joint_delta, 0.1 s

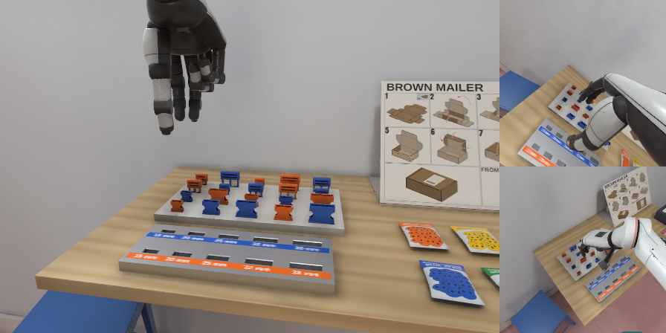R joints 25 -5 103 4 58 -48, 573 -158 230, 0 1 -100, 100 -2 0, 97, tips 22 6 177, 34 122 178, 9 127 178, -14 57 94, -30 56 85. Torso joints 345. Base. Camera 3 -318 318, 95 7 -30, 7 -100 -1

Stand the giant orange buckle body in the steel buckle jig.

R537554454520492464479t500512500i500488500m500488500l500500500 B500500500
